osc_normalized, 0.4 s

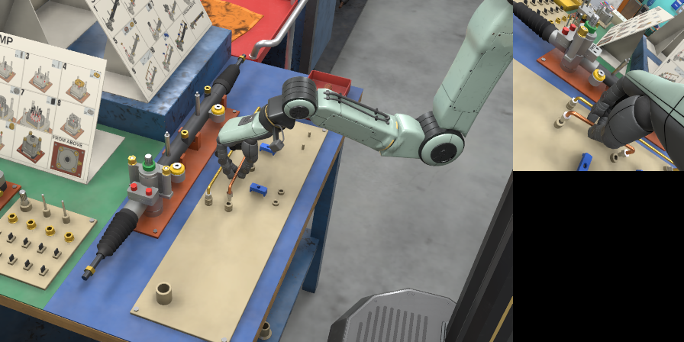R 570 152 988, 0 0 -100, 100 -9 0, 2, tips 20 45 149, 31 66 150, 8 67 150, -14 50 70. Camera 276 1249 2034, 16 -72 -68, -96 -26 5

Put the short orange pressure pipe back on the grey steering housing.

[0.039, 0.002, 0.147, 0.000, 0.000, 0.000, 1.00, 0.000, 0.000, 0.000, 0.000, 0.000, 0.000, 0.000, 0.000, 0.000, 0.000, 0.005, -0.009]
